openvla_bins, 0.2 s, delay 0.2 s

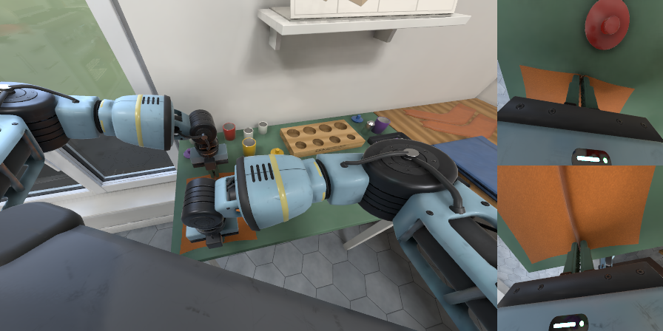R -82 201 460, 0 64 77, 98 -14 12, 4. L -124 30 603, 0 64 77, 98 -14 12, 6. Base. Head 15 50. Camera 495, 0 -64 -77

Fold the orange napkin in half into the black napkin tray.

128 127 126 128 128 128 0 128 127 127 128 128 128 2 128 128 128 128 128
